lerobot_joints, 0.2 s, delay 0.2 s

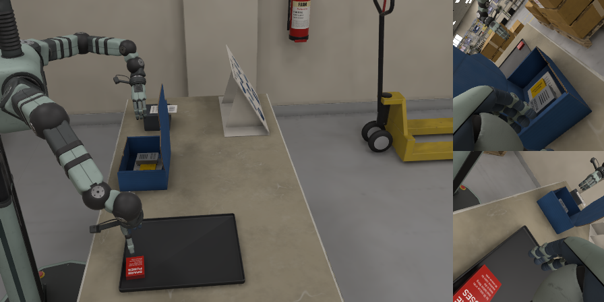R joints 139 69 -35 58 -37 -77 -118, 297 -593 118, 3 -1 -100, 14 99 0, 81, tips 12 -11 103, 18 90 104, 4 90 105, -10 91 102. L joints 78 50 100 99 60 -25 -132, 442 120 140, -2 -13 -99, 11 98 -14, 40, tips 13 -13 104, 18 -66 105, 4 -65 105, -11 -66 103. Torso joints 827. Base. Camera 223 -1633 975, 27 82 -50, 95 -32 -1
{"right_j1.pos": 138.8, "right_j2.pos": 68.7, "right_j3.pos": -35.5, "right_j4.pos": 58.5, "right_j5.pos": -36.6, "right_j6.pos": -77.2, "right_j7.pos": -118.0, "right_grip.pos": 100, "right_thumb_x.pos": 12.1, "right_thumb_y.pos": -11.1, "right_thumb_z.pos": 102.6, "right_index_x.pos": 17.8, "right_index_y.pos": 89.7, "right_index_z.pos": 104.0, "right_middle_x.pos": 3.6, "right_middle_y.pos": 90.3, "right_middle_z.pos": 104.7, "right_ring_x.pos": -10.2, "right_ring_y.pos": 90.5, "right_ring_z.pos": 102.2, "left_j1.pos": 78.2, "left_j2.pos": 49.9, "left_j3.pos": 99.6, "left_j4.pos": 99.2, "left_j5.pos": 60.1, "left_j6.pos": -25.2, "left_j7.pos": -132.1, "left_grip.pos": 50, "left_thumb_x.pos": 12.9, "left_thumb_y.pos": -13.0, "left_thumb_z.pos": 104.3, "left_index_x.pos": 17.6, "left_index_y.pos": -65.6, "left_index_z.pos": 105.4, "left_middle_x.pos": 3.5, "left_middle_y.pos": -65.5, "left_middle_z.pos": 105.1, "left_ring_x.pos": -10.6, "left_ring_y.pos": -66.5, "left_ring_z.pos": 102.5, "t1.pos": 826.8, "forward.pos": 0.0, "left.pos": 0.0, "turn_left.pos": 0.0}

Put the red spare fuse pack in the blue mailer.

{"right_j1.pos": 112.1, "right_j2.pos": 72.5, "right_j3.pos": -10.6, "right_j4.pos": 53.6, "right_j5.pos": -28.9, "right_j6.pos": -73.1, "right_j7.pos": -125.8, "right_grip.pos": 100, "right_thumb_x.pos": 13.1, "right_thumb_y.pos": -14.1, "right_thumb_z.pos": 101.6, "right_index_x.pos": 17.8, "right_index_y.pos": 92.7, "right_index_z.pos": 102.0, "right_middle_x.pos": 3.6, "right_middle_y.pos": 93.3, "right_middle_z.pos": 103.7, "right_ring_x.pos": -10.2, "right_ring_y.pos": 93.5, "right_ring_z.pos": 100.2, "left_j1.pos": 78.2, "left_j2.pos": 50.0, "left_j3.pos": 99.6, "left_j4.pos": 99.2, "left_j5.pos": 60.0, "left_j6.pos": -25.2, "left_j7.pos": -132.1, "left_grip.pos": 50, "left_thumb_x.pos": 13.1, "left_thumb_y.pos": -13.8, "left_thumb_z.pos": 103.9, "left_index_x.pos": 17.7, "left_index_y.pos": -65.0, "left_index_z.pos": 105.4, "left_middle_x.pos": 3.5, "left_middle_y.pos": -65.5, "left_middle_z.pos": 105.0, "left_ring_x.pos": -10.5, "left_ring_y.pos": -66.6, "left_ring_z.pos": 102.5, "t1.pos": 826.8, "forward.pos": 0.1, "left.pos": 0.1, "turn_left.pos": 0.0}
